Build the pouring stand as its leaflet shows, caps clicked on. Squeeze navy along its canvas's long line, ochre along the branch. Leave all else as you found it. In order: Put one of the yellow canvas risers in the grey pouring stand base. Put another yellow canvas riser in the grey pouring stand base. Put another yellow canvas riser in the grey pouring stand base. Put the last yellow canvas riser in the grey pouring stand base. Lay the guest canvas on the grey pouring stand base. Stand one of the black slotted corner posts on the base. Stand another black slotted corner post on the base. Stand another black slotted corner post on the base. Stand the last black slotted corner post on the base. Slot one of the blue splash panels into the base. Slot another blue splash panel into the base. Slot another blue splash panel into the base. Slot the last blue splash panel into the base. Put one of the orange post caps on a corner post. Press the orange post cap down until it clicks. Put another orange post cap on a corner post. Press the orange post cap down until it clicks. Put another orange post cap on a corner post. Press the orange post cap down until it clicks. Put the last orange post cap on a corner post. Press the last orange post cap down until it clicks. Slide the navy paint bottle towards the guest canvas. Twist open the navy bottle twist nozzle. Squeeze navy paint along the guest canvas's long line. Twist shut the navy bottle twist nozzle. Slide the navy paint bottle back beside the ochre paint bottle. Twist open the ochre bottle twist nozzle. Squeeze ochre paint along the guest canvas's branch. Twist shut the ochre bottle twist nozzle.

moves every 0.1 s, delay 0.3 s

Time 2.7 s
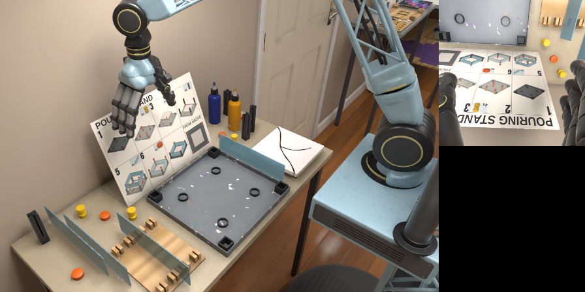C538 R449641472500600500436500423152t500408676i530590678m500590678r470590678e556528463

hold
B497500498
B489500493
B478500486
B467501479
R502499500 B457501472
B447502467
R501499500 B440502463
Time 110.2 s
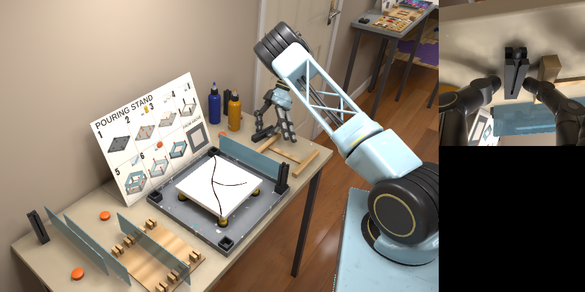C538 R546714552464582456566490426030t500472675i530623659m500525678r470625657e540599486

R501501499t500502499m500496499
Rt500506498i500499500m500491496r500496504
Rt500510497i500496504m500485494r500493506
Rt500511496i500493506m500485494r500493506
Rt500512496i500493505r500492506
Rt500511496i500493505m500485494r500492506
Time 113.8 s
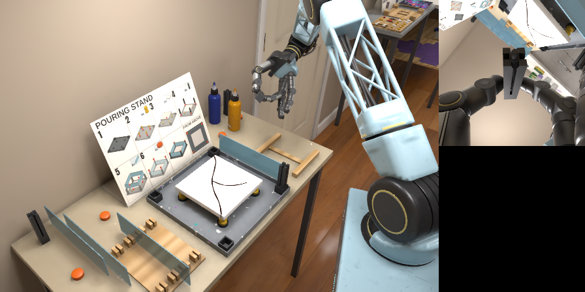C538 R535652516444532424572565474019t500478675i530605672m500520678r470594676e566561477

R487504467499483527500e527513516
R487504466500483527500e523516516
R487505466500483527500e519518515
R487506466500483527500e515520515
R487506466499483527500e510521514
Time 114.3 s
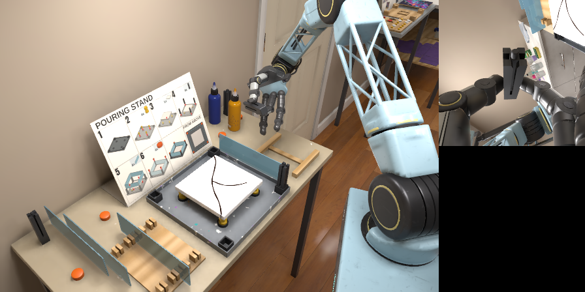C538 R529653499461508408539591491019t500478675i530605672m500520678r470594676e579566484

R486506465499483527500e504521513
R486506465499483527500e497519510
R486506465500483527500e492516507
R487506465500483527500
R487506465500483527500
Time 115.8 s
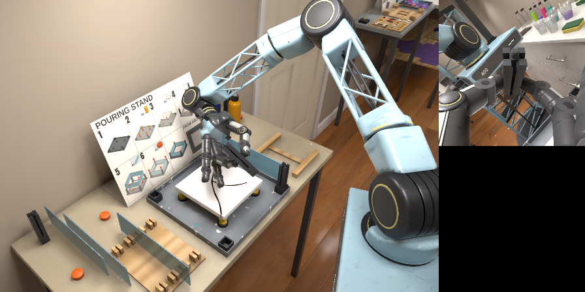C538 R512662447546512412426560469019t500478675i530605672m500520678r470594676e570584492

R489507465501484527500e493493494
R489510465500484527500e494494495
R490515466500485525500e493497496
R492521473500488520500e494502499
R495524482501492514500e494508502
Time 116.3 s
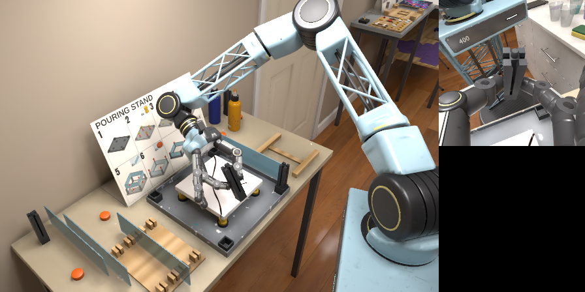C538 R506667429559537428420522445019t500478675i530605672m500520678r470594676e563580488

R497527491500496508500
R499530496500499504500
R500531499
R500530500
R500526501
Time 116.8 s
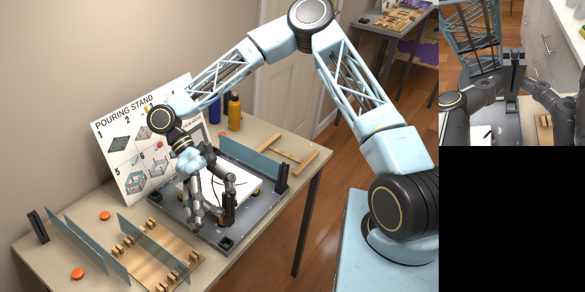C538 R503679417558555440429497429019t500478675i530605672m500520678r470594676e558585489

R500520500
R501511500
R500504499
Rt500507498m500489496
Rt500504499m500493498
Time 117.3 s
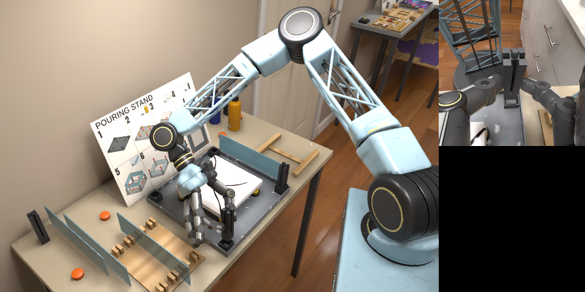C538 R503692417558555440429497430019t500478675i530605672m500520678r470594676e555591490

Ri500504497r500503499
R499501500501499501500r500504499
R497503499i500505497r500504498
R497504498501499500500
R498505499501499500500
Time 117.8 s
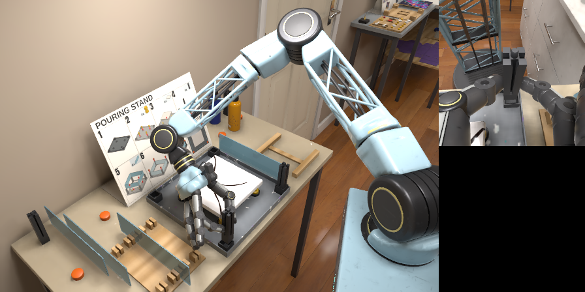C538 R503693417557556440429497430020t500477676i530605672m500520678r470596676e554592490

R499505500e499506502
R500505500e500507503
R501505500e499506502
R500505500e498503500
R500506500
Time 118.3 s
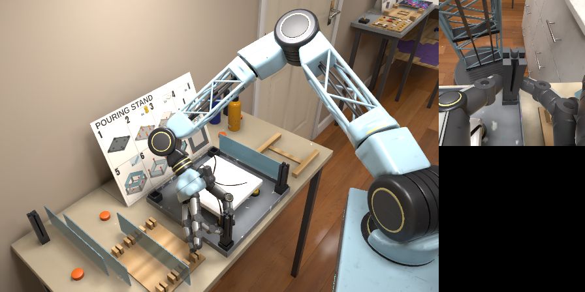C538 R502695417558557442430498428020t500477676i530608670m500520678r470599674e553593490

R500506500
R500505500
R500505500
R500505500
R500506500
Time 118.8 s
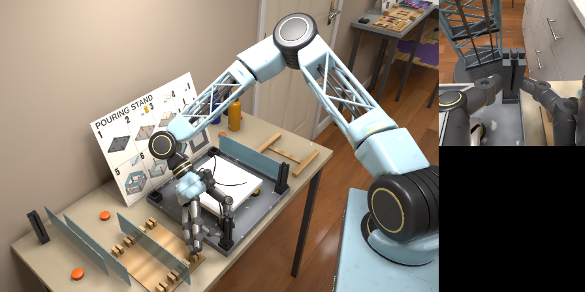C538 R502698417558557442430498428020t500477676i530609670m500520678r470599674e552596490

R500506500
R500506500
R500505500
R500504500
R500503500m500491497r500501500
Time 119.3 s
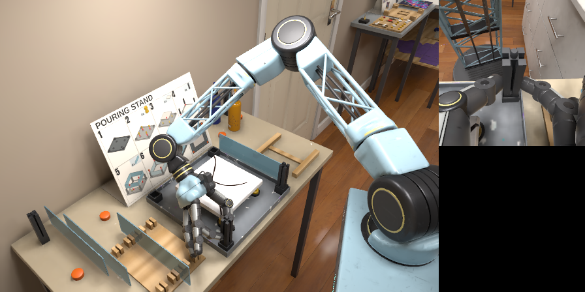C538 R502701417558557442430498428020t500477676i530609670m500520678r470599674e551597491

Rt500506498i500501499m500490496r500499501
R500499500t500507498m500488496r500497502
Ri500500499r500496502
Ri500502499
Rr500498501
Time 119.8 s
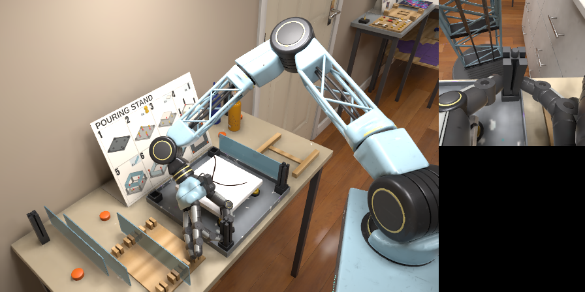C538 R502702417558557442430498428019t500477676i530608670m500520678r470600674e551598491

hold
hold
Rt500504499i500501500m500494498
Rt500501500i500499501m500499500r500501500
Rt500499500m500501500
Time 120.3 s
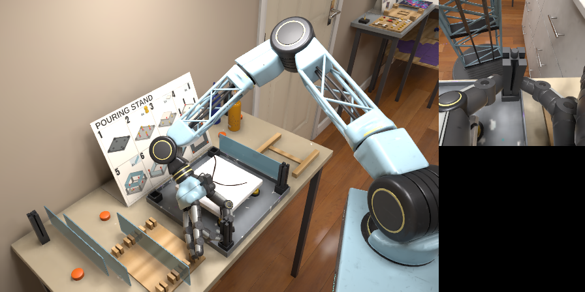C538 R502702417558557442430498428019t500477676i530607671m500520678r470595676e551598491

hold
Rt500499500m500501500
Rt500498500
Rt500495500i500501499m500505500r500501499
Rt500492500i500510493m500508500r500513492
Ri500511492m500508500r500516490
Ri500511492r500518489
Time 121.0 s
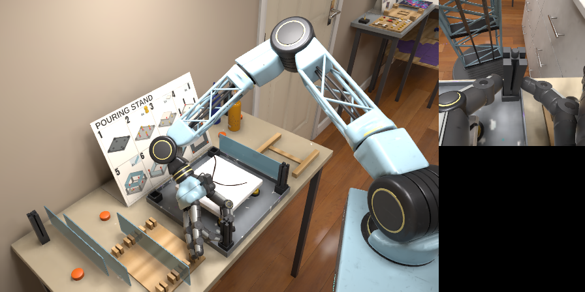C538 R502702417558557442430498428024t500475676i530606672m500522678r470596676e551598491

Ri500509493r500516488
Ri500508493r500512491
hold
Ri500504496r500504497
Ri500505496
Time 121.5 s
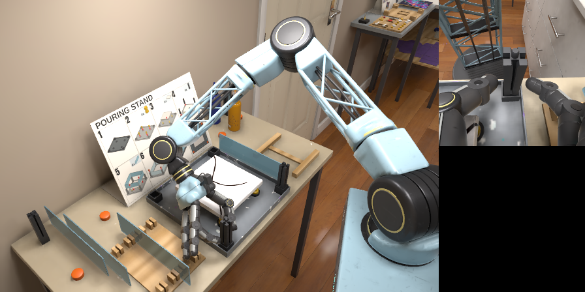C538 R502702417558557442430498428040t500468676i530620661m500531678r470619662e551598491

hold
hold
R500493500i500501499
R500484500
R500471500
R501463500
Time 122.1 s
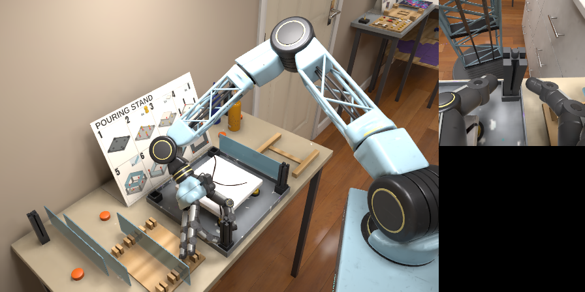C538 R502702417558557442430498428040t500468676i530625657m500531678r470625657e551597491

R501458500e513475495
R501458500
R500467500
R500477500499500499500
R500489500
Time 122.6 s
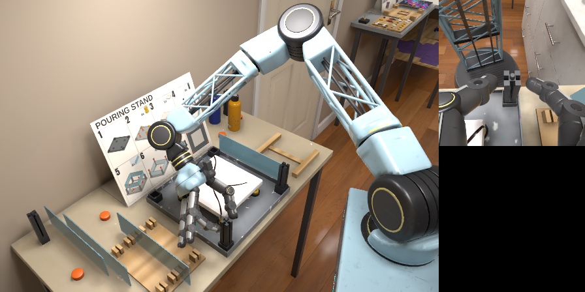C538 R502687417558558442430498428040t500468676i530625657m500531678r470625657e555587488

R500496501
hold
hold
Rt500497501i500498501m500503501r500498501
Rt500482505i500491508m500517504r500491508
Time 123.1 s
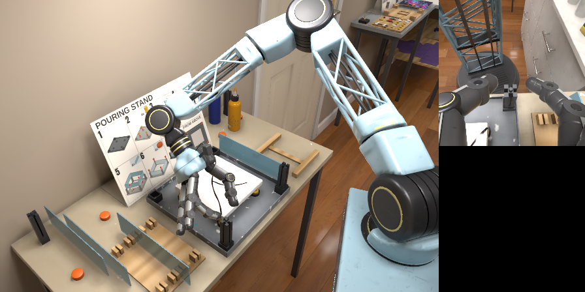C538 R502677417558557442430498429040t500468676i530625657m500531678r470625657e558581487

Rt500461505i500479515m500532504r500485512
Rt500447499i500473517m500548499r500479513
Rt500455494i500474514m500543495r500475513
Rt500473494m500528495
hold
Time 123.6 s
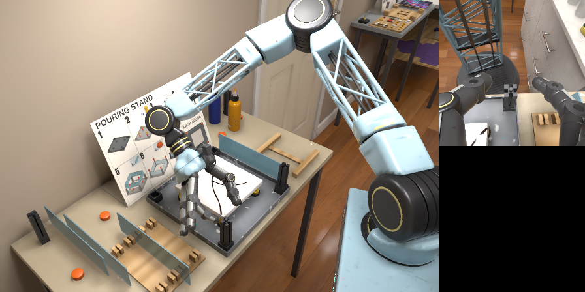C538 R502677417558557442430498428088t500443682i530610669m500554683r470613667e558581487

Ri500500499
Rt500498499r500499501
R496500500501500501500t500502500i500497500m500496500r500495501
R489499500502500502500t500506500i500493500m500492500r500492501
R476499501504500503500t500509500i500491500m500490500r500490500
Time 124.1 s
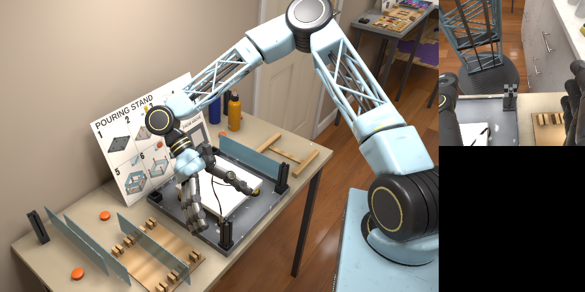C538 R502677417558557442430498428152t500408676i530590678m500591678r470591678e558581487

R460499501507500506500t500510500i500490500m500490500r500490500e477498489
R447499502509500508500t500509499i500490499m500490499r500490499
R440499502510500509500t500508499i500490499m500490499r500490499
R436499502511500510500t500507500i500490500m500490500r500490500
R434499501512500510500t500507500i500490500m500490500r500490500e464497477
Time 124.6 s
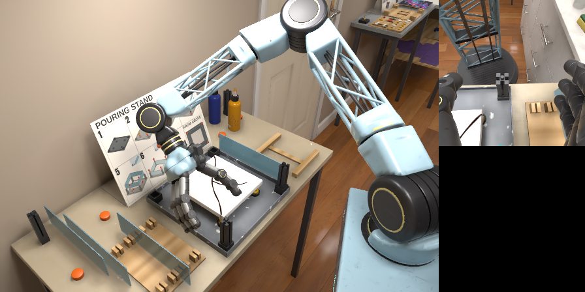C538 R489677418554564446430498428136t500419677i530578679m500577678r470578679e549580482

R434499501512500511500t500507499i500489500m500489500r500489500
R435499502512500511500t500508499i500489500m500489500r500489500
R435499502512500511500t500508499i500489500m500489500r500489500
R435499502512500511500t500509500i500489500m500489500r500489500e466502472
R435499502512500511500t500509500i500488500m500489500r500488500e466505472
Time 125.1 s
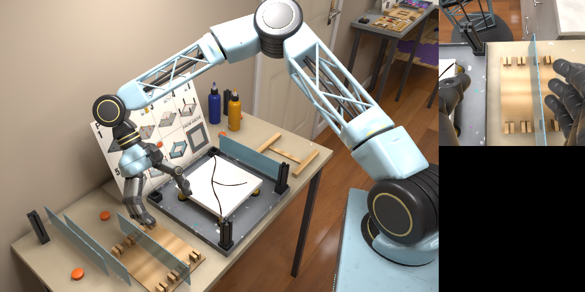C538 R457677419543581460430501428108t500430676i530562678m500561678r470561678e530579470

R435500502512500511500t500510500i500488500m500488500r500488500e466506470
R434500502512500511500t500511500i500488500m500488500r500488500e466507468
R434500502512500512500t500510500i500489500m500488500r500489500e466508466
R435500502512500512500t500510500i500489500m500489500r500489500e466509464
R435499501512500512500t500511500i500495500m500495500r500495500e466512462
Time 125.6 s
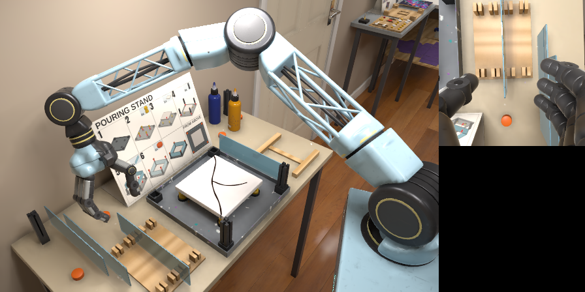C538 R427677421529592475430503428082t500440676i530546678m500546678r470546678e515582458

R435500501512500511500t500512500i500495500m500495500r500495500e466517460
R435500502513499511500t500512500i500497500e467522458
R441501502512499511500t500512500i500497500
R450500501510500509500t500502500i500498500m500498500r500497500
R465502501507500507500t500501500i500499500m500499500r500499500
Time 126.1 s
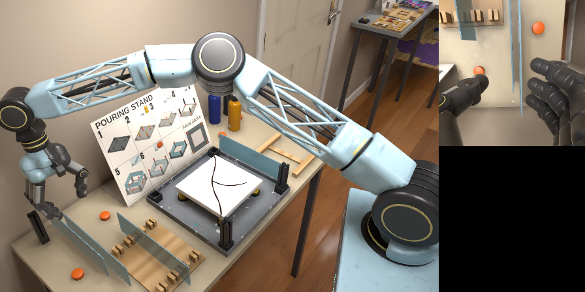C538 R393677422513599493430504429054t500456676i530533678m500533678r470533678e497589439

R480505501505500505500t500502500
R492506502i500499500r500499500
R498503501t500507498i500497499m500498499r500497499
Rt500502500i500500501m500501500r500501500
Rt500501500i500501500
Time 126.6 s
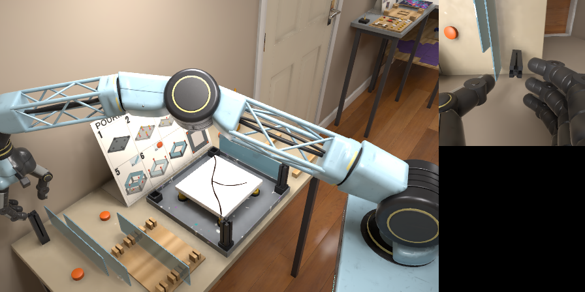C538 R370678423500600507429505430042t500464676i530530678m500530678r470530678e485601422

Rm500501501
Rr500501500
R500502500
R500510499
R500519498
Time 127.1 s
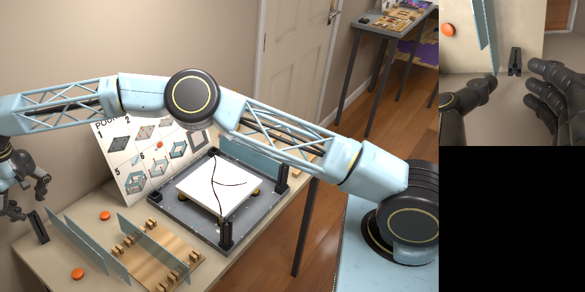C538 R370679423499600508429505430040t500467675i530530678m500530678r470530678e485600422

R500525498
R500525499
R500521500500500501500
R500515500
R500508500
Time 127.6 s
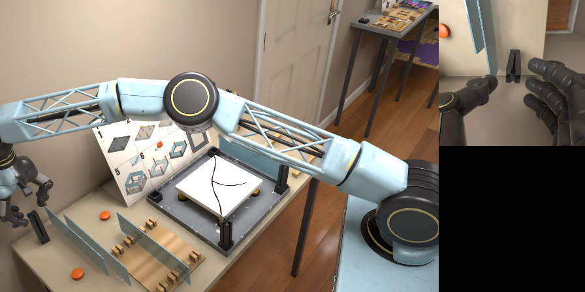C538 R370686423500600508429505430040t500467676i530530678m500530678r470530678e485603423

hold
hold
Rt500501500i500499500m500498500r500498500
Rt500504500i500495500m500494500r500495500
Rt500508500i500492500m500491500r500492500
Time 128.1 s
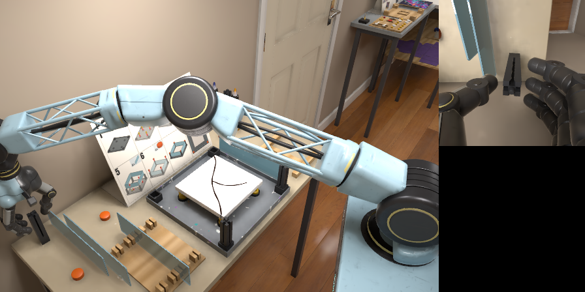C538 R370692423499600508429505430040t500467676i530530678m500530678r470530678e485605424

Rt500510500i500490500m500489500r500490500
Rt500511500i500490500m500494500r500494500
Rt500504500i500496500m500494500r500495500
Rt500499500m500498499r500499500
Rt500503498i500500499m500495498r500498499
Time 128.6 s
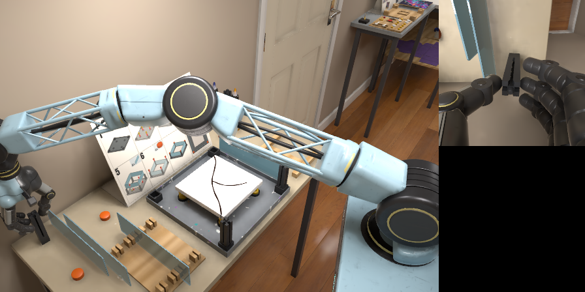C538 R370692423499600508429505430022t500475676i530522678m500521678r470521678e485605424

Rt500509497i500497499m500493498r500497499
Rt500513495i500495498m500492497r500495498
hold
Rt500510497i500497499m500489497r500497499
Rt500508498m500487496
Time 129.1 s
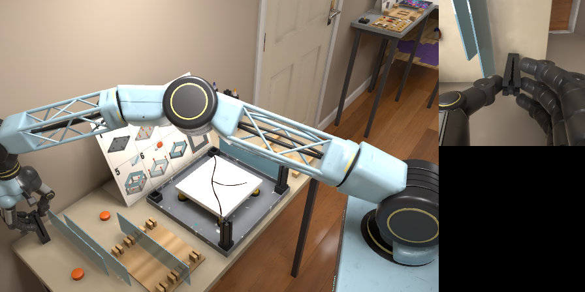C538 R370692423499600508429505430019t500479675i530516677m500521679r470517677e485605424

hold
Ri500499500m500486496r500499500
R501499500
R501494500
R500486500
R500475500
R500464500t500508497i500499500m500485495r500499500e503488498
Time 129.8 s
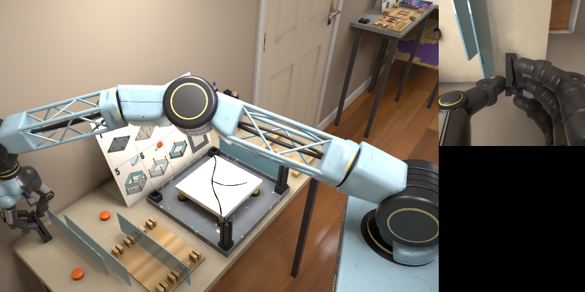C538 R370692423499600508429505430019t500481675i530513676m500522679r470513676e485605424

R502451501e505482498
R507444504e508476501
R520451510500499499500e519465514
R535467518
R545485525500499499500
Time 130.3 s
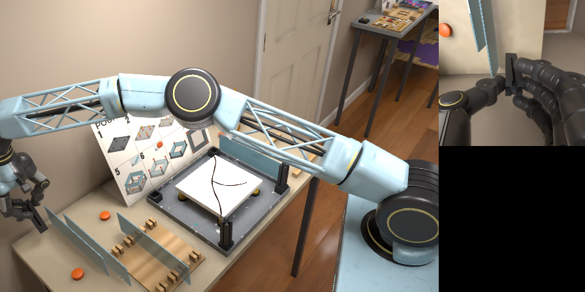C538 R370678423499600508429505429019t500480675i530512676m500522679r470513676e486599423

R551495527499498500500
R555501528499498499500
R560503531499498499500e550467540
R562506533499498499500e552470538
R563509533499498499500e552473534
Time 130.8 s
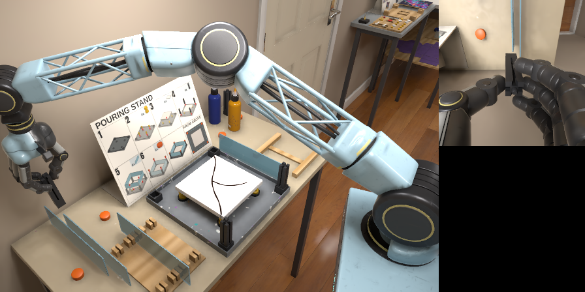C538 R387663431498600508431505428019t500480675i530512676m500522679r470512676e502578437

R563512532499498499500e550476528
R562516531499498499500e549480525
R561518531499498499500e547483523
R559518531500498499500e545486520
R551519526500498499500
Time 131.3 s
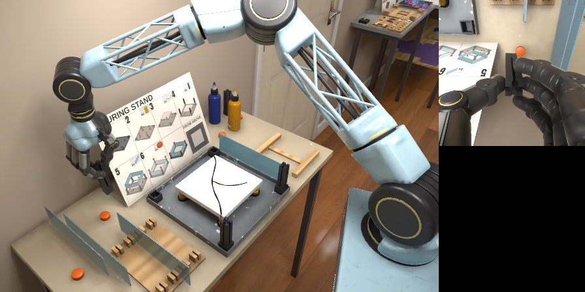C538 R421668449498600508434505425019t500480675i530512676m500522679r470512676e533560457

R539519520
R523520511499499499500
R510520505
R502515501t500508498m500484494
hold
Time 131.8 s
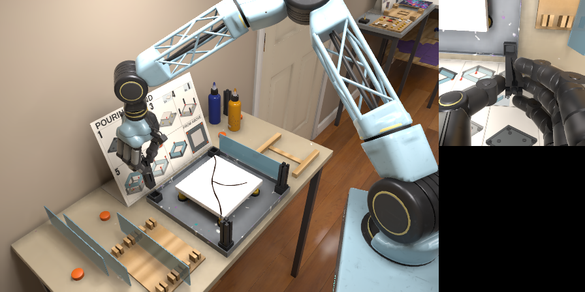C538 R446677461498600508436505423019t500480675i530512676m500522679r470512676e550555465

hold
R500499500
hold
R500501501498500502500
R500503501496500504500
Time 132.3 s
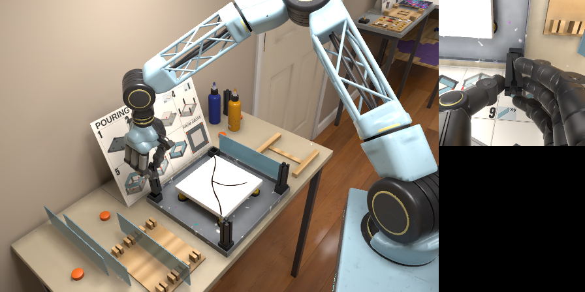C538 R448682462499600507437505423019t500480675i530512676m500522679r470512676e549557466

R501505502495500504500
R500506500497499503500
R500506500
R500505499
R500505500
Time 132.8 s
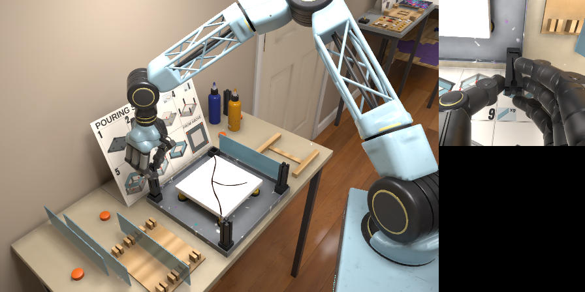C538 R448683462495600503437499423019t500480675i530512676m500522679r470512676e552558468

R500505500
R500505500
R500505500e499505503
R500506500e499505503
R500506500e498504502
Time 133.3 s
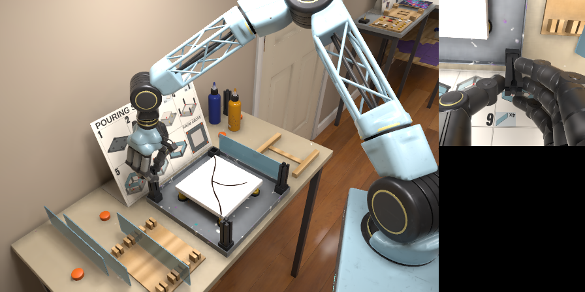C538 R448686462494600502437498422019t500480675i530512676m500522679r470512676e552560469

R500505500e498502501
R500505500e498502501
R500505500e498503502
R500505500
R500504500
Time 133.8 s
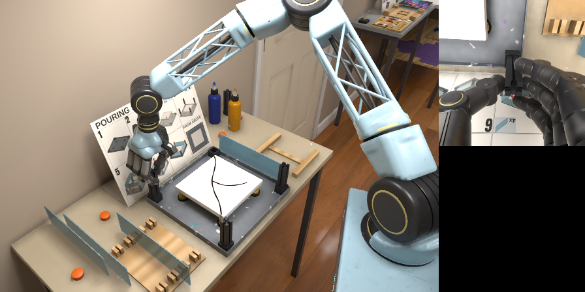C538 R447689462494600502437498422019t500480675i530512676m500522679r470512676e551561470

hold
hold
R500501500t500506498m500488496r500499500
R500500500t500502499m500497499r500499500
Rt500499500m500501500r500501500
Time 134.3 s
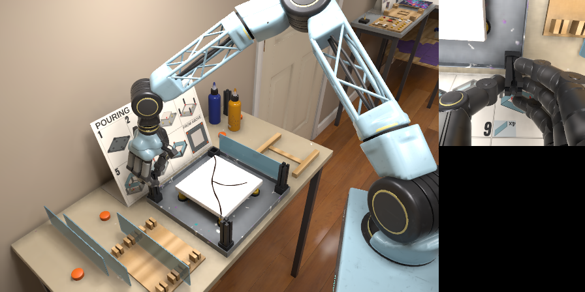C538 R447691462494600502437498422019t500480675i530512676m500522679r470512676e550562471

Ri500501500
Rt500499500i500502500r500502500
Rt500499500m500501500r500502500
Rt500496500i500504500m500503500r500504500
Rt500492500i500510501m500506499r500510501
R500499500t500489500i500514502m500508499r500514502
R500494500t500492500i500513502m500505499r500513502
R500486500t500499500i500504501m500498499r500504501
R500474500t500501500i500501500r500501500
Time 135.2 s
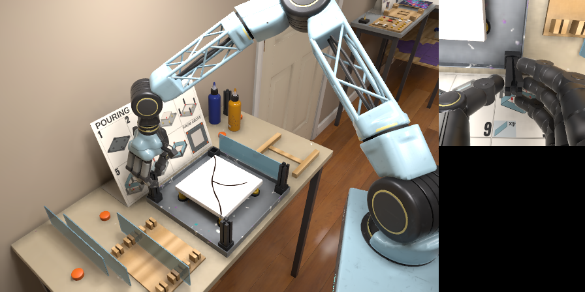C538 R447691462494600502437498422031t500474676i530519676m500528679r470519676e550562471

R500465500m500497500
R505462505499503500500e518484495
R512465514498506500500e524486499
R525472529496513501500e534488504
R535479540493519502500
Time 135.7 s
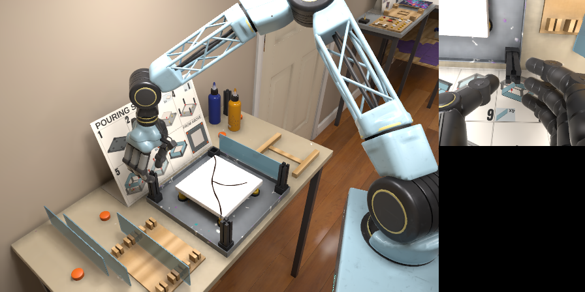C538 R447681462493600502437498422035t500470676i530527678m500528678r470527678e553558468

R543483549492523502500
R546483552492524502500
R545484552492524502500e547496507
R545484552491524502500e545499507
R543485554491525501500e541502507
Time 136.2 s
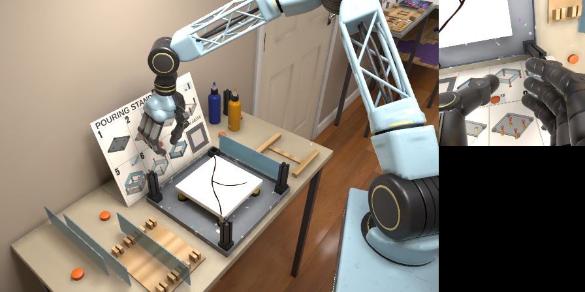C538 R463667480490599495418489444035t500470676i530527677m500528678r470527678e576550470

R541486556492525501500e536503506
R538489557492524502500e531507508
R536491560492523502500e526511510
R532493563492523502500e520515513
R528495564493523502500e514519515
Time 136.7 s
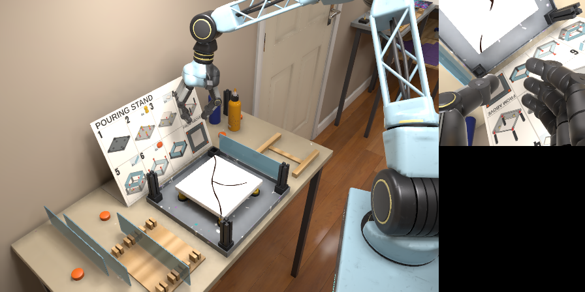C538 R484659507483598487403481487035t500470676i530527677m500528678r470527678e597551474

R524497565493523502500e509522517
R522499566493522502500e504525519
R520500567494521502500e499528521
R519501567494521501500e496531521
R518501566494521502500
